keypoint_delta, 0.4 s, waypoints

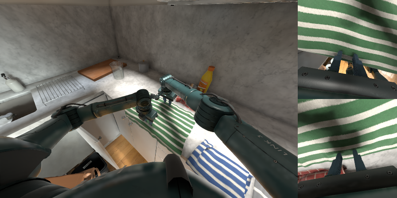R 133 489 509, 18 96 19, -76 1 65, 30. L -3 490 351, 11 99 13, 77 0 -63, 30. Base. Head 12 42. Camera 1432, 0 67 74, 100 0 0

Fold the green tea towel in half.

R499512500501501501500501500 L501512499501499500501499499 B500500500 E501500
